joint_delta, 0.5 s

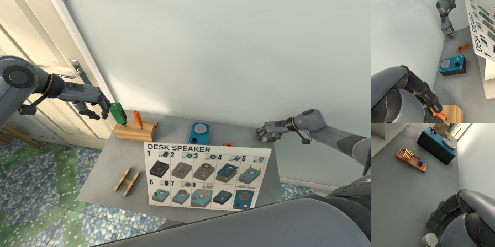R joints 16 67 -55 47 -34 56 63, 446 -501 20, 0 0 -100, 52 86 0, 31, tips 17 23 123, 26 71 125, 6 71 125, -13 40 66. L joints 25 61 -15 118 92 -79 -32, 507 202 314, -1 0 -100, -25 97 0, 5, tips 17 -36 124, 24 -58 125, 6 -58 124, -13 -40 67. Torso joints 769. Base. Head -11 54. Camera 122 -15 733, 57 -12 -81, -20 -98 0

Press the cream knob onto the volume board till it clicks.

R500499500500500499500490t500504500i499493499m500495500r500500500 L500500500500500500500501t500500500i500500500m500500500r500500500 B500500500 E500500
